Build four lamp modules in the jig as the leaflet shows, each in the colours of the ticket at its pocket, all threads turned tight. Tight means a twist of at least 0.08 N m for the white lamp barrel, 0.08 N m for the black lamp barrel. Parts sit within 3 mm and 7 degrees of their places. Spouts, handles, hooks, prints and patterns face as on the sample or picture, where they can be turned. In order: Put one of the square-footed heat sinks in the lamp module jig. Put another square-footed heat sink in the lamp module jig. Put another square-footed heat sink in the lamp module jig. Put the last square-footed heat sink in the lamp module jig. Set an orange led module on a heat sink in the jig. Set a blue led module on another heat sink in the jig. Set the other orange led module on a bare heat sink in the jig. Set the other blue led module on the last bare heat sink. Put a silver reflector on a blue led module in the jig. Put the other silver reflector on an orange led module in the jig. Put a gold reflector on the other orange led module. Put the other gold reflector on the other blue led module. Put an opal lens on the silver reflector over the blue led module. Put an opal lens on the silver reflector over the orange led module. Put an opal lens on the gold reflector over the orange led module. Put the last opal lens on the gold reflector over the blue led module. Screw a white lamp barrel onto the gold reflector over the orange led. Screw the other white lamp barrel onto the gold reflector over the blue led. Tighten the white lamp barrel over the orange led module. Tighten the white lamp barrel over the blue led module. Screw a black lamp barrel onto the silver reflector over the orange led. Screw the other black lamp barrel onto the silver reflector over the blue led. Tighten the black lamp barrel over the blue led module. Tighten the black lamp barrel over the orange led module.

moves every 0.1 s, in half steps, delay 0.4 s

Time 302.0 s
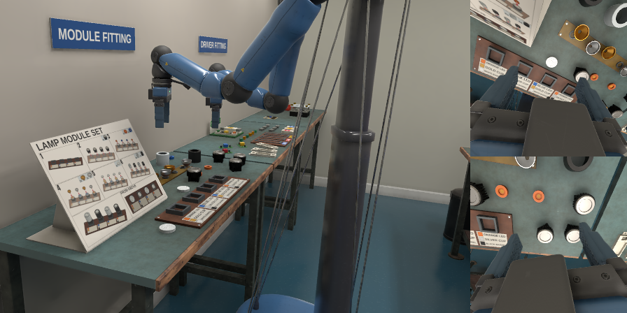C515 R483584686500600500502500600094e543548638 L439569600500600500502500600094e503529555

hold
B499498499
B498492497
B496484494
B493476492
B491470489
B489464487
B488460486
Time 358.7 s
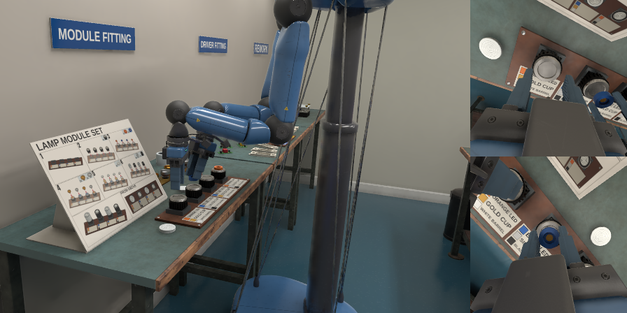C515 R469609577474594477435500576033e537558650 L459609551500600500509500600049e537562563

R503526499
R500524500
R500518500
R500510500499500502516
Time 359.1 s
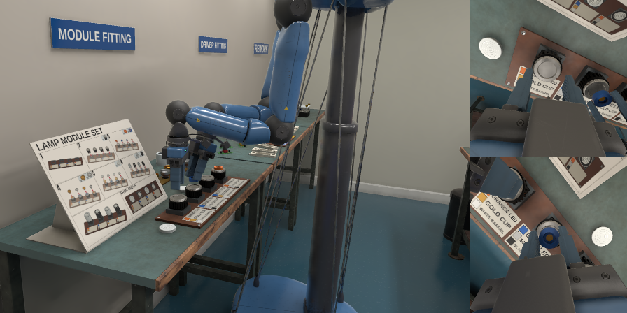C515 R469612577474594477435500576033e537558650 L459609551500600500509500600049e537562563

R500504500
hold
hold
hold
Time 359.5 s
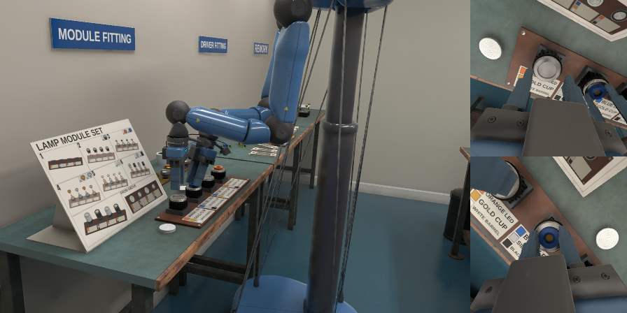C515 R469616577473594477435500576033e537558650 L459609551500600500509500600049e537562563

hold
hold
hold
R500484500
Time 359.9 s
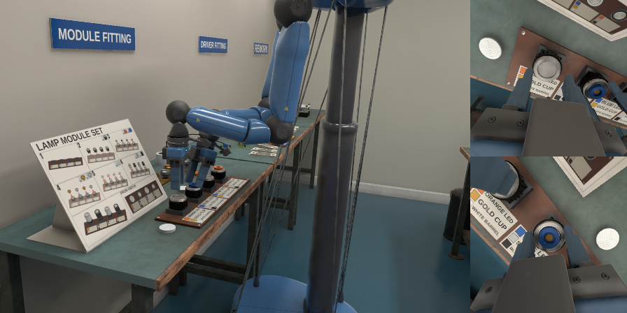C515 R469616577473594477435500576049e537558651 L459609551500600500509500600049e537562563

R500470504501502498500
R496462519501504498500
R490460538501504498500 L501500503
R481474568501506498500 L501500514
R474492593503508499500 L502500532
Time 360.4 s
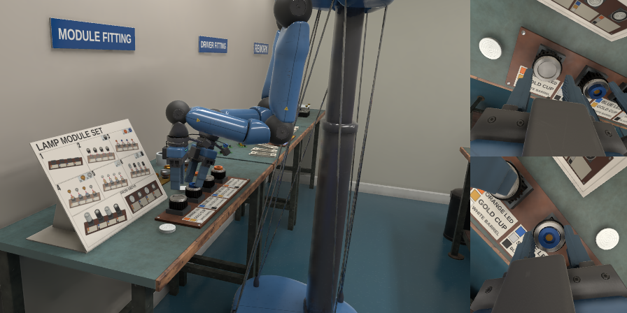C515 R469614577473594477435500576049e537558651 L459609551500600500509500600049e537562563

R469502605504510498500 L505502559
R471504606502512497500 L507506583
R471506606502512497500 L509506596
R472506604504512498500 L510506603
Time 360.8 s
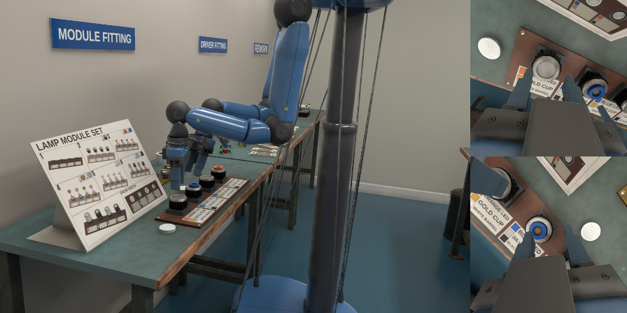C515 R466607588474594479438500579049e540559657 L459609553500600500509500600049e538562563

R470506603504512498500 L509506605
R470508603502512497500 L509506605
R469506605502512497500 L508506606
R469506605504512498500 L508508606
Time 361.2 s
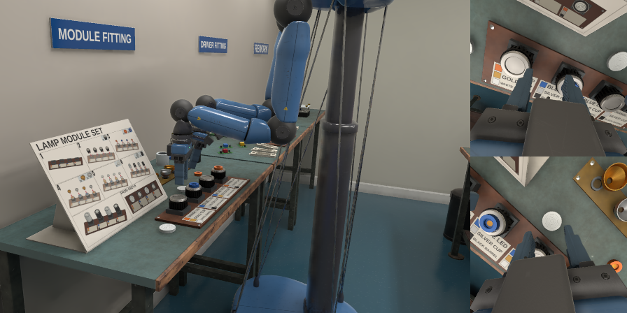C515 R459608612474595483445501584049e543561664 L461610572500600499509501600049e540562564

R469506605505514496500 L509508605
R470506603503514495500 L509508605503498499500
R470506603502512497500 L508512606
R472506604504512498500 L508514606
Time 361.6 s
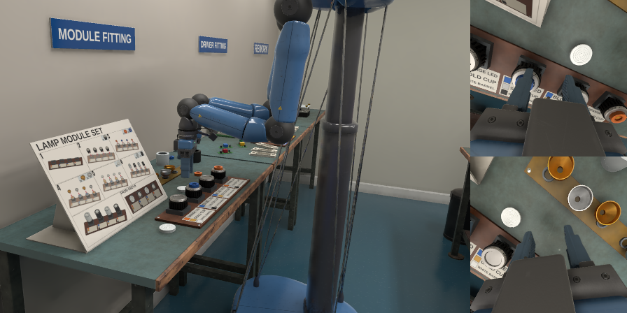C515 R453610635475596486453501588049e543561667 L463611595500600499509501600049e536562566

R471506606504512498500 L507518603
R469506605502512497500 L507524603
R470506603502514497500 L507526603
R472506604502514497500 L507526599
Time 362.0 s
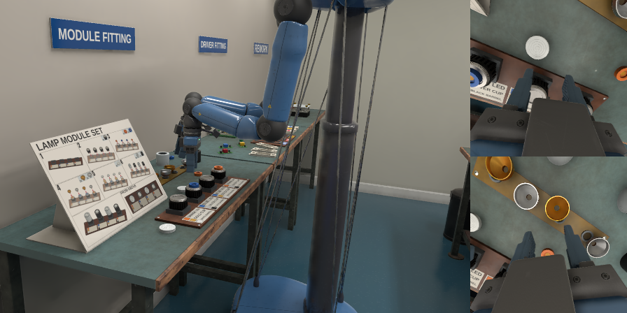C515 R446611658477597490461501592049e538560670 L465614617500600500509500600049e529561573

R472506604502512497500 L507522587
R470506603502510497500 L506518573
R471512601502510497500 L505512551
R472520597502510497500 L504506530
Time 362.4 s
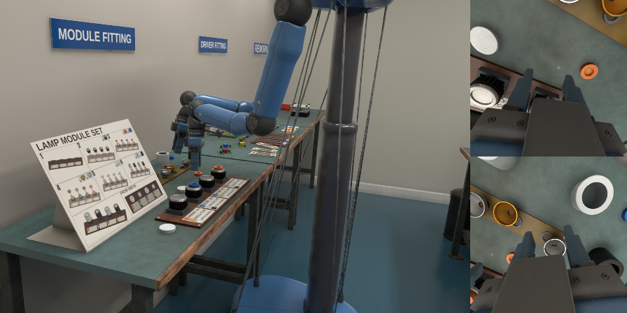C515 R440613681479598493471501596049e530558675 L467619640500600500509500600049e522557585

R476530581 L501502514
R482534563503504499500 L499500502500498500500
R490530541503504499500
R494520522
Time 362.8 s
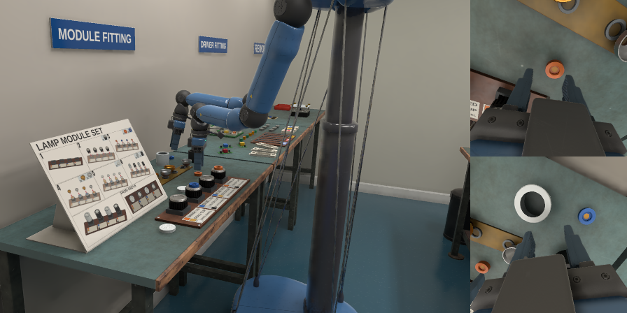C515 R434615704482598495478501598049e519553683 L468623654500600500509500600049e518554593

R498508508
R499500502
L502500501
hold
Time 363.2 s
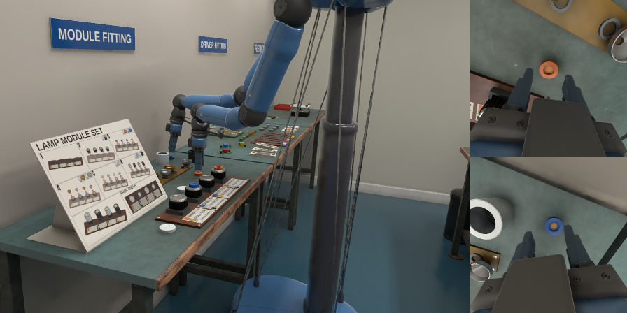C515 R430622716483598496481501598049e513549689 L468623655500600500508500600049e518554593

L500500500
hold
R500500500 L498500499
L496504500
R499506502 L495510501
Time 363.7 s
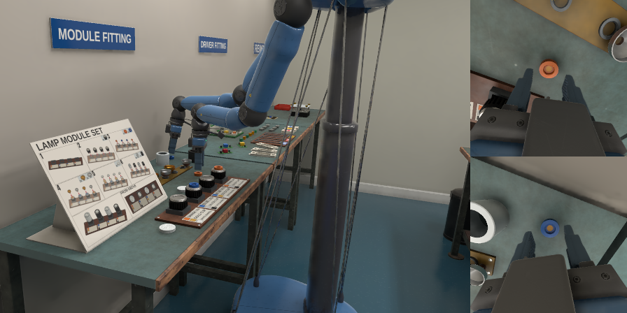C515 R430623717482598497481500598049e512549689 L468623655500600500508500600049e518554593

R497518501 L497516501
R496524502 L497520501
R497526501 L500524500
R500522500 L500522500
R500514500 L501516498
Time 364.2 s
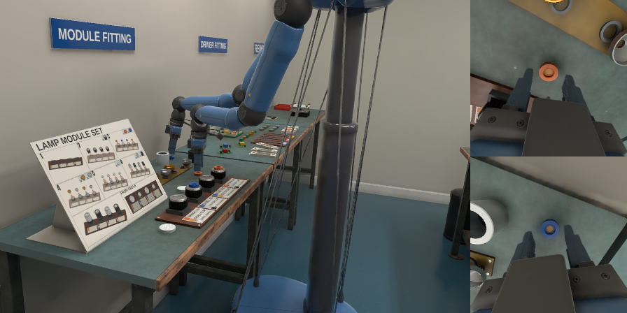C515 R429625717483598497481500598049e512549689 L467625655500600500508500600049e517553594

R500506500
hold
L502500501
R500500500500502500475 L502500501500500500475
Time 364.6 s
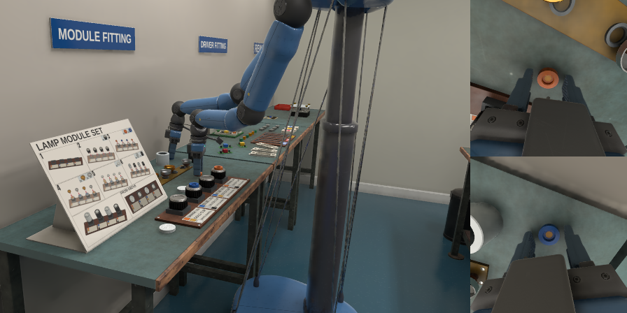C515 R429630717483598497481500598049e510547690 L467630655500600500508500600049e516553595

L500500500
R500500500500500500500
L500502500
hold
L500500500
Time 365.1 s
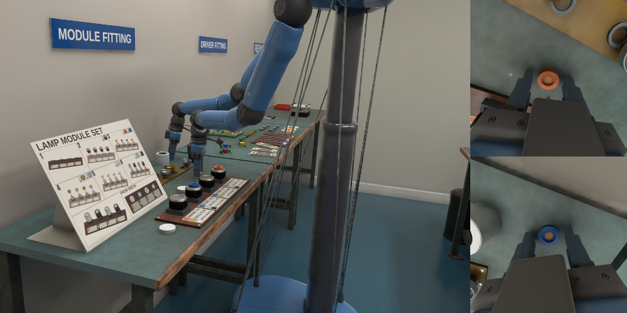C515 R429630717482598497482500598049e509547690 L467630655500600500508500600049e517553595

R500500500
hold
hold
R500484500 L500486500
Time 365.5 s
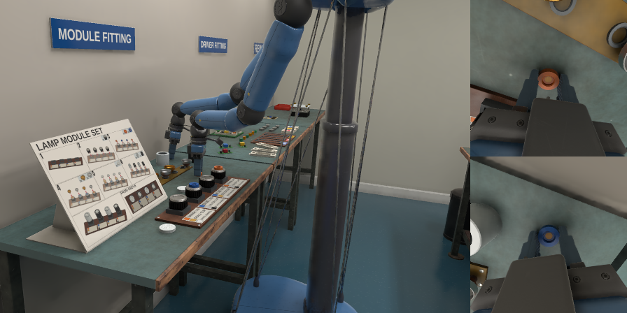C515 R429630717482598497482500598033e509547690 L467630655500600500508500600033e516553595

R501468498 L501470498
R506448490 L500454488
R512436475 L499446474
R525442445 L496450447
R537456417 L495464416
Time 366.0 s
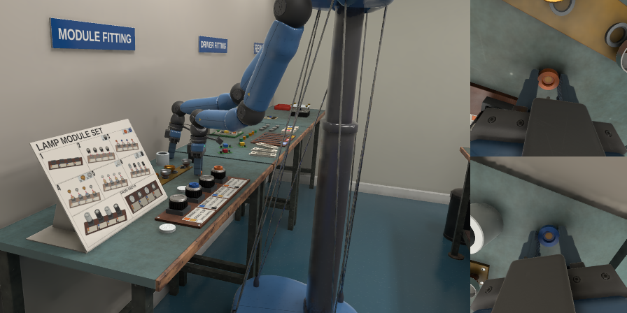C515 R429627717482598497482500598033e511548689 L467627655500600500508500600033e517553594

R545474403 L494476399
R545484399 L494482395
R545492399 L494484395
R547496400 L493484397
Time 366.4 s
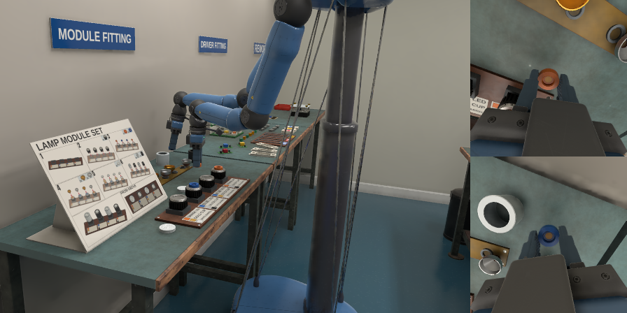C515 R434615706482598497482500598033e520554683 L466617644500600500508500600033e521557585

R547498400 L491486395
R545498399 L491488395
R545498399 L494488395
R547498400 L492490394
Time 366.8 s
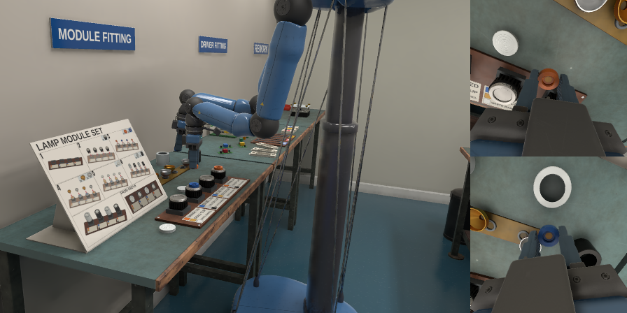C515 R444612684482598497482499598033e533559674 L465613621500600501508499600033e529561573

R547498400 L492494394
R545498399 L492496394
R544496401 L492498394
R544496401 L492500394
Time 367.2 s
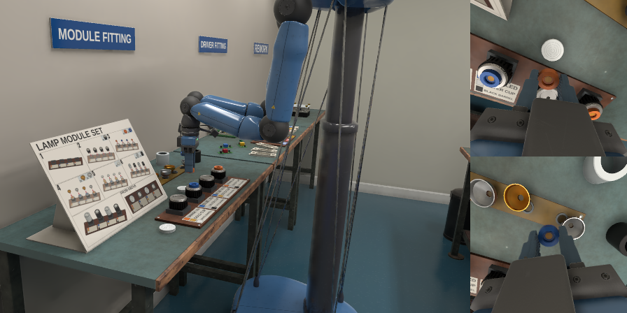C515 R454612662482598497482499598033e544561670 L463610598500600501508499600033e536562566

R545496399 L490500394
R545498399 L491502395
R544498401 L492502407
R544496401 L491502423
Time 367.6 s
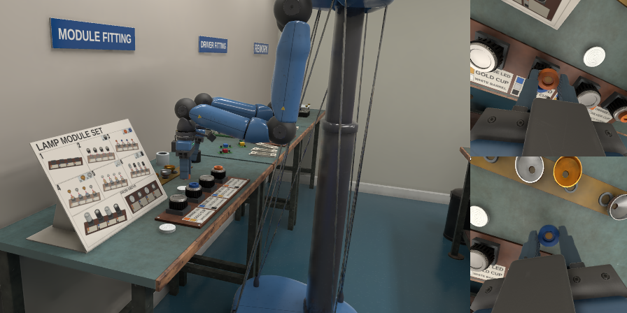C515 R464611640482598497482499598033e549562668 L462610575500600501508499600033e540562564

R541496410 L494500446
R533498424 L496500467
R521500448 L499500486
R514498469 L500500496
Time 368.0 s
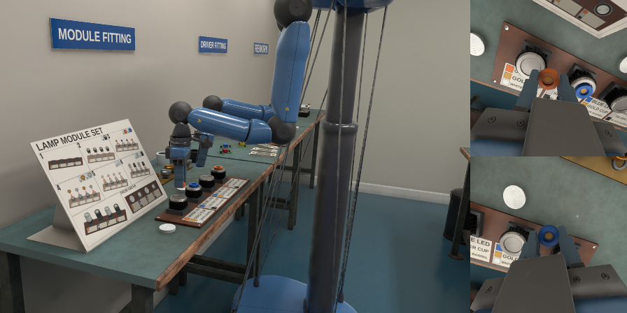C515 R474610618482598497482499598033e549562666 L460610555500600501508499600033e539562564

R506498485
hold
hold
hold
